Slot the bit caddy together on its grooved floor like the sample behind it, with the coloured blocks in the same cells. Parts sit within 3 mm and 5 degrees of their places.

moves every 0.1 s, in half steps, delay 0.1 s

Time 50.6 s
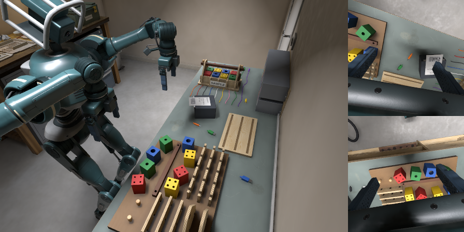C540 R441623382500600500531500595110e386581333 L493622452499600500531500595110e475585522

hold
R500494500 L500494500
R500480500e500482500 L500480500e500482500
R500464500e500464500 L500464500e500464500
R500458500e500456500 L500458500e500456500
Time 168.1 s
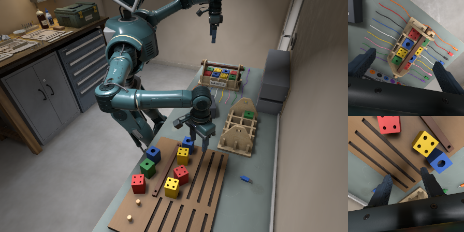C540 R518653384500600500443500582055e443599394 L553613552499600500505500600110e518574616

R436536437499514501500e453504502
R447546448499512501500e466502502
R469544469e482500501
R488534487500504500500
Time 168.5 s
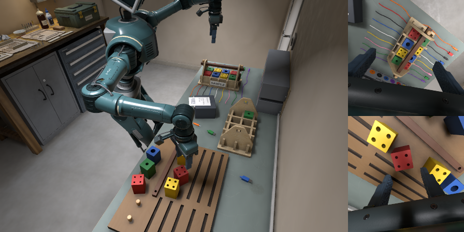C540 R504660371500600500453500588055e433599395 L553613552499600500505500600110e518575615

R497520497
hold
hold
hold
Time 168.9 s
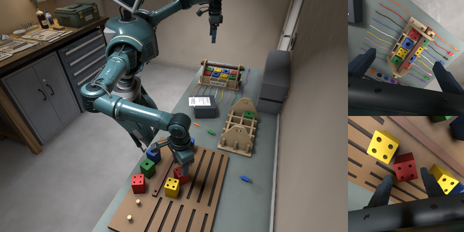C540 R502665369500600500455500589055e432599395 L553613552499600500505500600110e518575615

R501516501500498500500
R501530501
R500530500
R500522500
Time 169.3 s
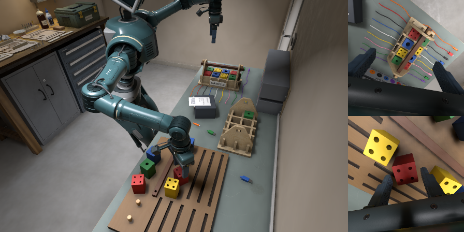C540 R502669369500600500454500589055e433599395 L553613552499600500505500600110e518575615

R500512500
hold
hold
R500500500500500500460
R500500500500500500460
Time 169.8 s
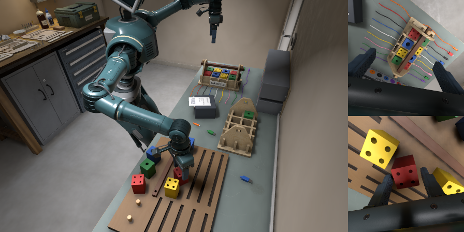C540 R502671369500600500454500589055e434599395 L553613552499600500505500600110e518575615

R500500500500500500460
R500500500500500500460
R500500500500500500490
R500500500500500500490
R500496500500500500490
R501482501
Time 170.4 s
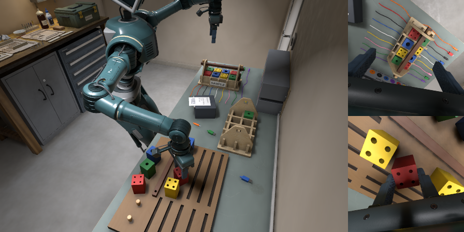C540 R502671369500600500454500589043e434599395 L553613552499600500505500600110e518575615

R506462503
R515436510500496500500
R530418521500490500500
R551416535500486500500
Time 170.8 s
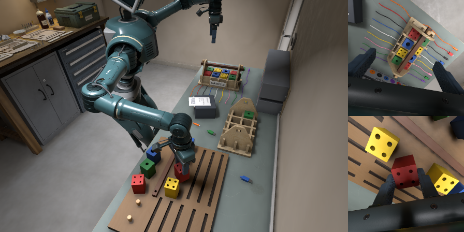C540 R504663370500600500453500588043e433599395 L553613552499600500505500600110e518575615

R566426545500482500500
R577440551500478500500
R583452554500478500500
R587462559500476500500
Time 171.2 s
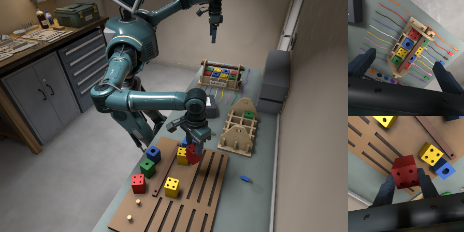C540 R518647379500600500441500581043e444599394 L553613552499600500505500600110e518575615

R588468560500476500500e586490510 Le501500499
R591472560500476500500e586482519
R590474559500476500500e590488523
R590476561500474500500e589488532
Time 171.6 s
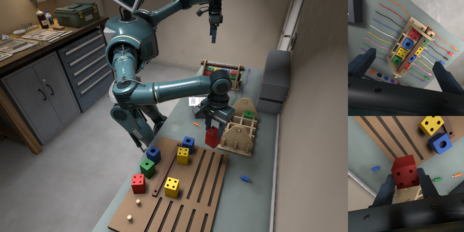C540 R537639392500600500428500569043e463597397 L553613552499600500505500600110e518575615

R590478561500474500500e588488539
R591476560499474499500
R591480560499476499500
R587492559500476497500
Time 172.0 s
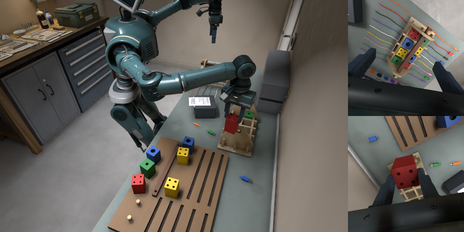C540 R557634405499600500416500554043e483594405 L553613552499600500505500600110e518575615

R580506554501478499500
R557532538500484500500
R533556521499492499500
R512580508
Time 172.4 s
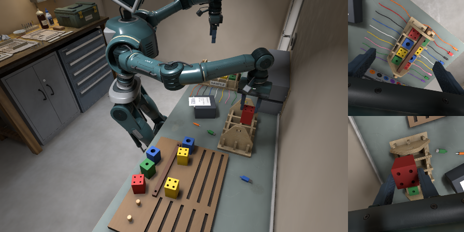C540 R573636416500600500408500540043e499594417 L553613552499600500505500600110e518575615

R503590503500498500500
R500576500
R500550500
R499524499
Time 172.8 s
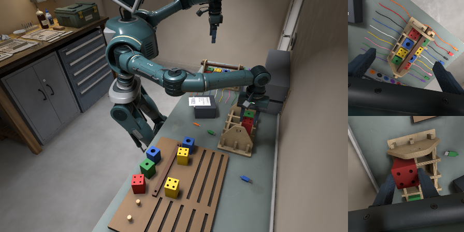C540 R575653417500600499408500538043e500601418 L553613552499600500505500600110e518575615

R499506499
hold
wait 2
R499508496500502500500
R496516493
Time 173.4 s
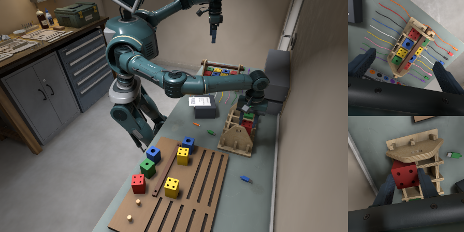C540 R575656417500600499408500538043e500602418 L553613552499600500505500600110e518575615

R496516493
R499512496
R501510499
R500508500
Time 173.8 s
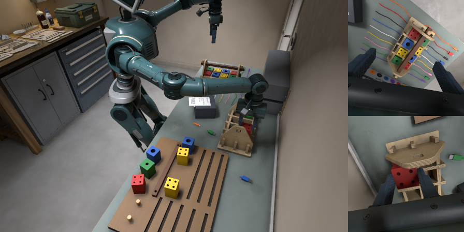C540 R574659416500600499408500539043e499604417 L553613552499600500505500600110e518575615

R500508500
R500510500
hold
hold
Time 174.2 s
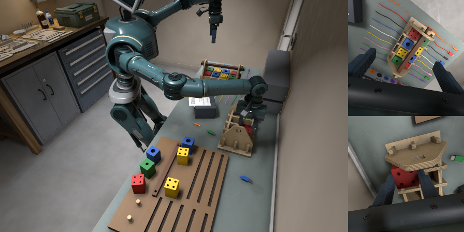C540 R574662416500600499408500539043e499604417 L553613552499600500505500600110e518575615

hold
R500514500
R500532500
R500542500
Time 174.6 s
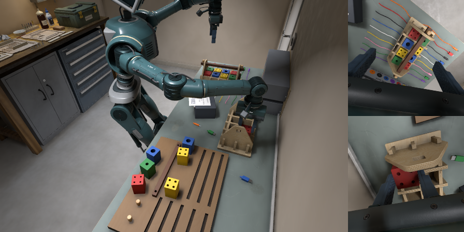C540 R575663416500600499408500539043e499605417 L553613552499600500505500600110e518575615

R500542500
R500534500
R500522500
hold
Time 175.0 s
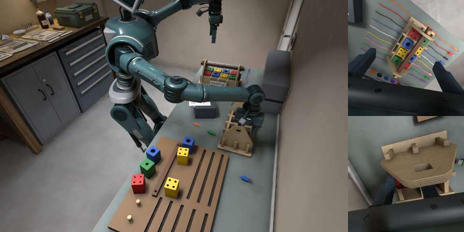C540 R574672416500600499408500539043e500609418 L553613552499600500505500600110e518575615

R500502500500500500510
R500500500500500500509
hold
hold
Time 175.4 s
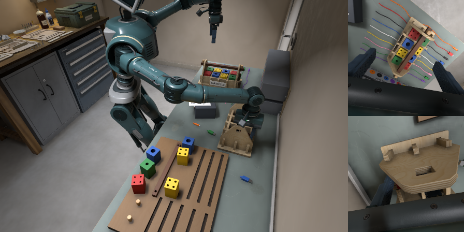C540 R574673416500600499408500539052e500609418 L553613552499600500505500600110e518575615

R500498500
R500486500
R500468500500500500503
R500440500
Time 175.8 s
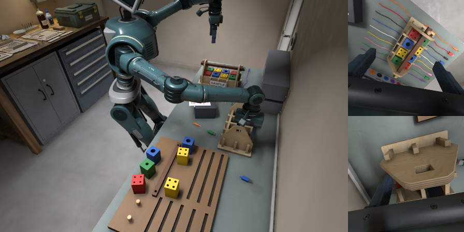C540 R574671416500600499408500539052e500609418 L553613552499600500505500600110e518575615

R499418501
R496410498
R489416494
R468438483500496500500
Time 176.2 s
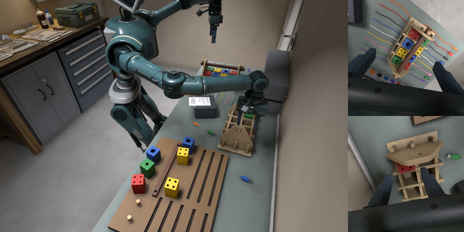C540 R574654415500600499408500539055e499602417 L553613552499600500505500600110e518575615

R443460471500494500500
R421480459500492500500
R408496454500490500500
R406508454501490501500
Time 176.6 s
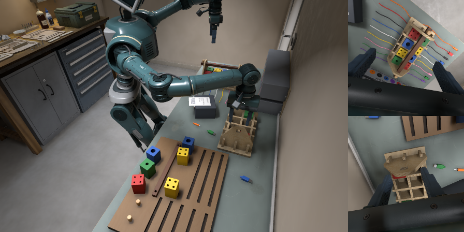C540 R560646409500600499406501535055e488599408 L553613552499600500505500600110e518575615

R406512454501490501500
R406514454501488501500
R404514452501488501500
R404514452500490500500
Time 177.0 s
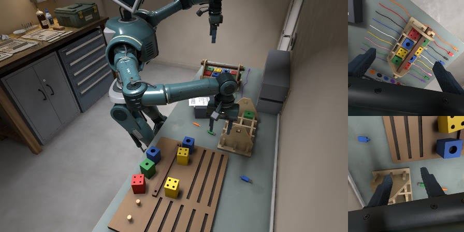C540 R540649399500600500404500526055e467600398 L553613552499600500505500600110e518575615

R404514452500490500500
R407512453500490500500
R406512451501490501500
R404514452501490501500
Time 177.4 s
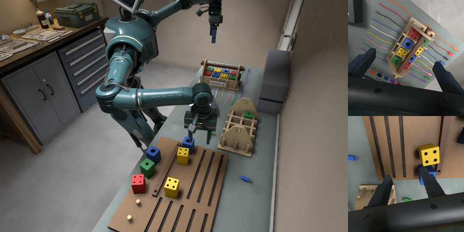C540 R519652389501600500402501519055e446599394 L553613552499600500505500600110e518575615

R404514452499488501500e415496508
R406514454500488500500e419500512
R407514453501490501500e423500517
R407514453500490500500
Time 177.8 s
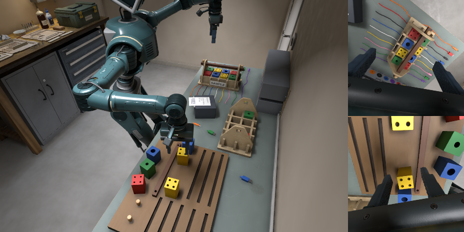C540 R498655378500600501401500511055e427598397 L553613552499600500505500600110e518575615

R404514452500490500500
R404512452499490501500
R407514453499490501500e442500526
R413522456501490501500e455506522
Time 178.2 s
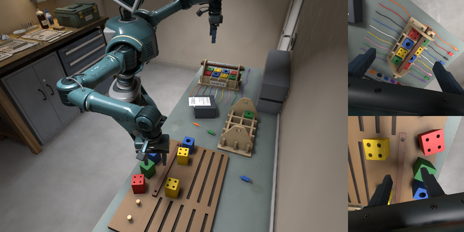C540 R477658368500600500400500503055e411597402 L553613552499600500505500600110e518575615

R422528460500492500500
R449528474500494500500
R475524488
R492516497
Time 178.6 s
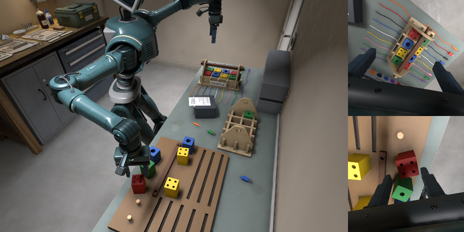C540 R463663361500600501400500497055e403597406 L553613552499600500505500600110e518575615

R499506499
hold
R500500500
R500502500
R500514500
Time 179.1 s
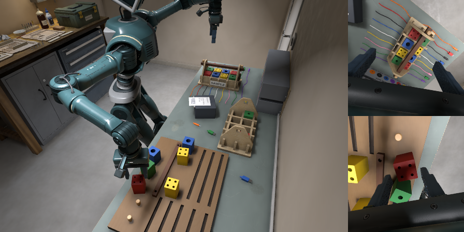C540 R462665361500600501400500498055e403597406 L553613552499600500505500600110e518575616

R500524500499498501500
R500524500
R501520501
hold
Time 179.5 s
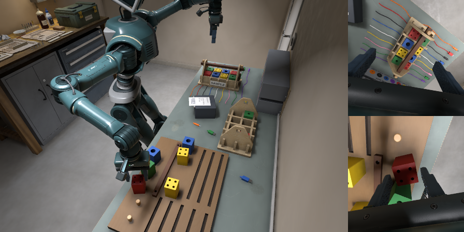C540 R462669361499600500400499497055e404597406 L553613552499600500505500600110e518575615

hold
R500500500
R500500500500500500460
R500500500500500500460
R500500500500500500460
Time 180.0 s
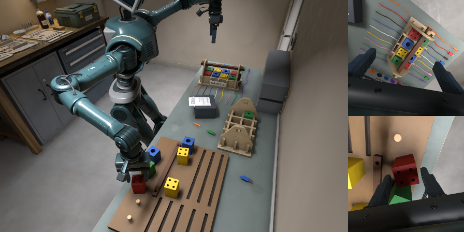C540 R462670361499600500400499497051e404598406 L553613552499600500505500600110e518575615

R500500500500500500460
R500500500500500500490
R500500500500500500490
R500490500500500500490
R500474500
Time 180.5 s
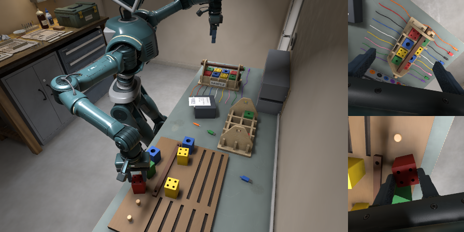C540 R462670361499600500400499497043e404598406 L553613552499600500505500600110e518575615

R504450504500502500500e491500505
R514424512e497496503
R526412522500502500500e500492500
R541414536500504500500
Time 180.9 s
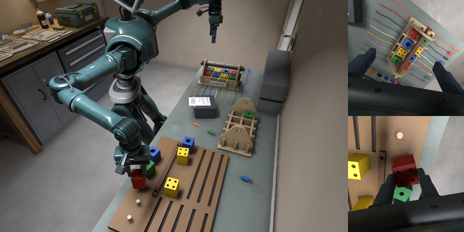C540 R463662362500600500400500497043e403597406 L553613552499600500505500600110e518575615

R556426546500506500500
R567442558501508501500
R575458564500508500500
R581472567500508500500e549508476
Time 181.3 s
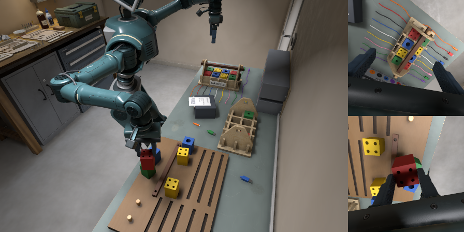C540 R473645370499600500400499501043e407595404 L553613552499600500505500600110e518574616

R582484568501510499500
R584492570501510499500
R582498571500508500500
R582504571500508500500
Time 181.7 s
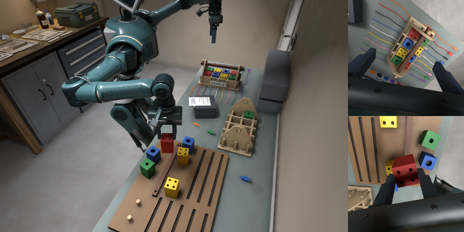C540 R493639386500600500400500509043e420596399 L553613552499600500505500600110e518575615

R582508568501510499500
R584510570501510499500
R582510571500510500500
R582510571500508500500
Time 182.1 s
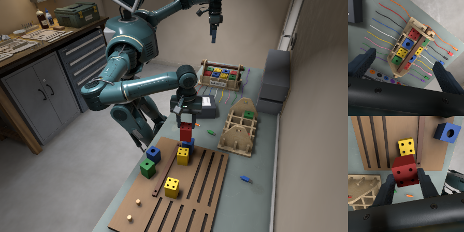C540 R511641402499600500401499515043e437597395 L553613552499600500505500600110e518575615

R582512568500508500500
R582512568501510499500
R581510570501510499500e596506518
R581510570499508499500
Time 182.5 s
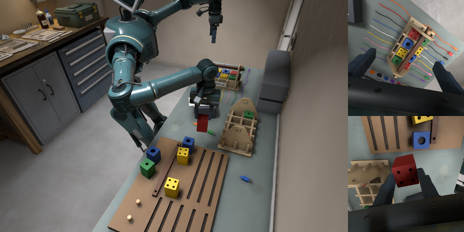C540 R529643417499600500403499522043e459601396 L553613552499600500505500600110e518575615

R584510570499508499500
R582512571500508500500
R582510571500510500500
R582510571500510497500
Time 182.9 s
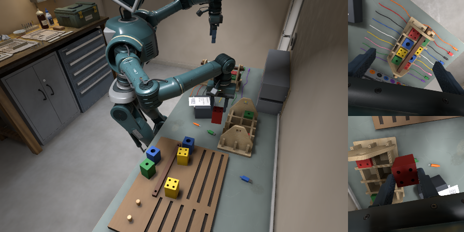C540 R547646432499600500404499528043e479602403 L553613552499600500505500600110e518575615

R582510568500508497500
R582510568501508499500
R578516567500508500500
R570524561499508499500
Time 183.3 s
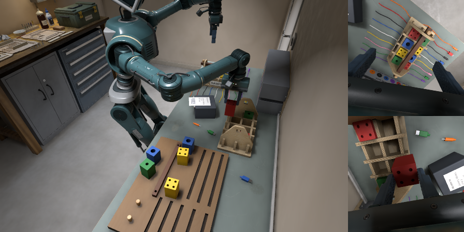C540 R565648447499600500406499535043e498603416 L553613552499600500505500600110e518575615

R552530544499506499500
R529530522
R511524506
hold
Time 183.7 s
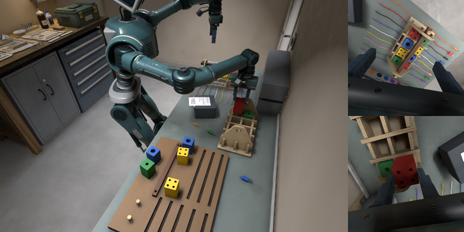C540 R577654457499600499408500539043e508605428 L553613552499600500505500600110e518575615

R499502499
hold
hold
hold
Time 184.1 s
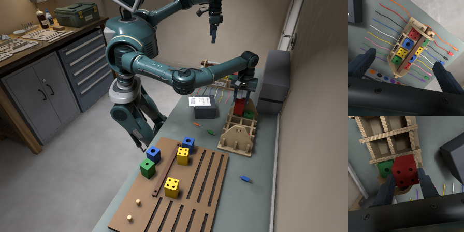C540 R577655457500600499408500539043e508606428 L553613552499600500505500600110e518575615

R501508504
R504516510
R504518507
R503514503
R500510503
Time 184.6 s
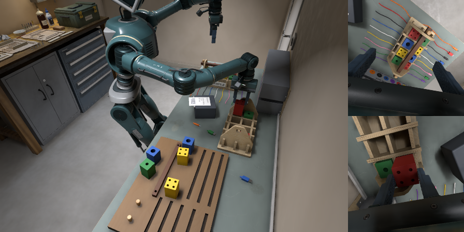C540 R578658458499600499408500539043e509607429 L553613552499600500505500600110e518575615

R500508503
R500508500
R500508500
R500506500
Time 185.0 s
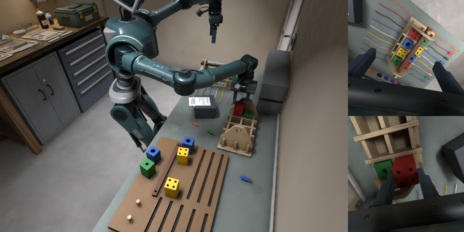C540 R578660458500600499408500539043e509608429 L553613552499600500505500600110e518575615

R500502500
hold
hold
R500512500
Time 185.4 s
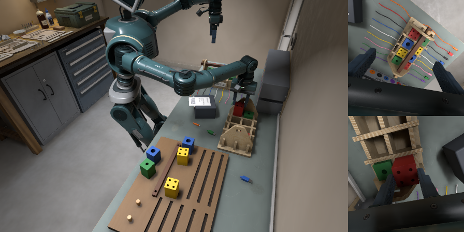C540 R578661458500600499408500539043e509608429 L553613552499600500505500600110e518575615

R500528500
R500538500
R500538500
R500530500
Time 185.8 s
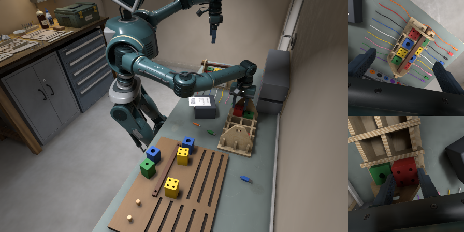C540 R578667458499600499408500539043e508611430 L553613552499600500505500600110e518575615

R500518500
hold
R500502500500500500510
R500500500500500500509
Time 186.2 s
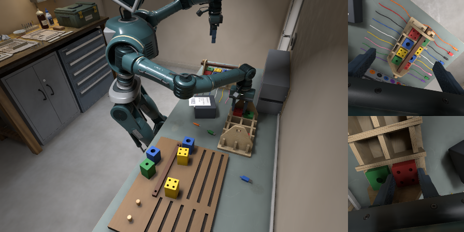C540 R578671458499600499408500539043e508613430 L553613552499600500505500600110e518575615

hold
R500500500
hold
hold
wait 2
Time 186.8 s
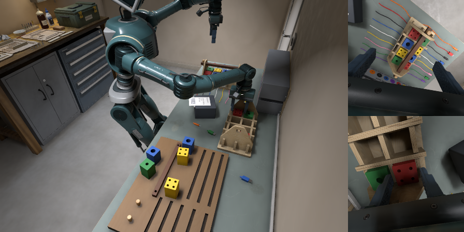C540 R578671458500600499408500539052e508613430 L553613552499600500505500600110e518575615

R500498500
R497486497
R489474491500502500503
R464470473500504500500
R438474454500504500500
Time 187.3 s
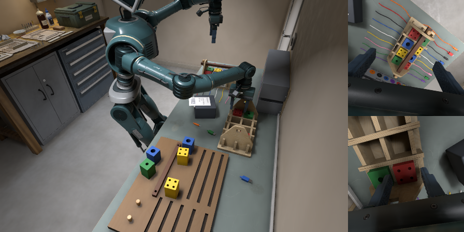C540 R576667457500600499408500540055e508611429 L553613552499600500505500600110e518575615

R420482437500506500500
R412492434500506500500
R409496434501506501500
R409498431501506501500
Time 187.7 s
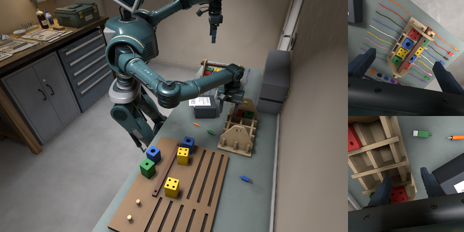C540 R558664444500600499410500543055e493610413 L553613552499600500505500600110e518575615

R409496431501508501500
R409496431501508501500
R409496431500506500500
R411496433500506500500
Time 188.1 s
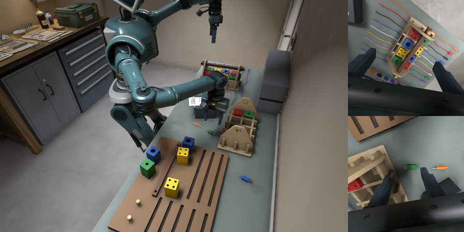C540 R539663429500600500412500548055e472607400 L553613552499600500505500600110e518575615

R411496433500506503500
R411496433500506503500
R411496433500506500500
R411496433500506500500
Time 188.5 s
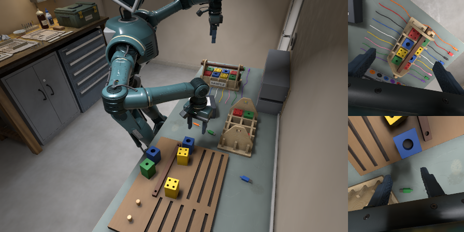C540 R519662415500600500415500552055e450601395 L553613552499600500505500600110e518575615

R411496433501508501500e401470507
R409496431501508501500
R411496433500506500500
R409498431499506501500
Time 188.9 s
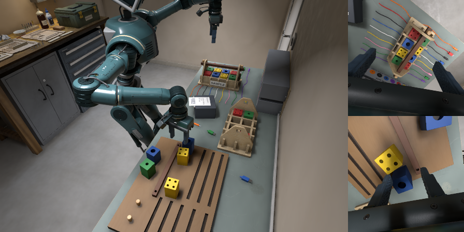C540 R499661400500600501418500557055e427594397 L553613552499600500505500600110e518574616

R411496433500506500500
R412496432500506500500
R415504434500506500500e444488530
R422512442499506501500e454496527
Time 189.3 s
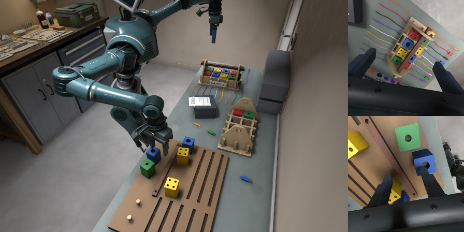C540 R479660386500600501420500560055e410588403 L553613552499600500505500600110e518574616

R446518460
R473522479500502500500
R490516493500502500500
hold
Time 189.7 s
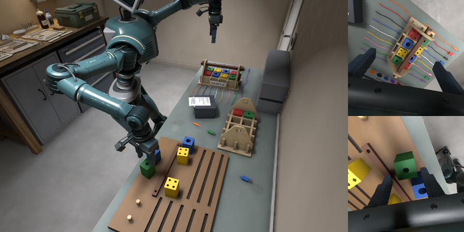C540 R469664378500600501422500562055e403587407 L553613552499600500505500600110e518575615

R500502500
hold
hold
R501512501
R501526501
